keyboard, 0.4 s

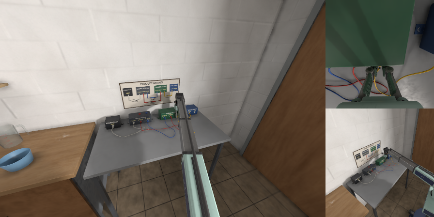R 158 637 984, -1 100 3, 96 0 29, 10. Base. Camera 1519, 0 49 87, 100 0 0

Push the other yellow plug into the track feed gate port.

> a2 f1 w9 x10
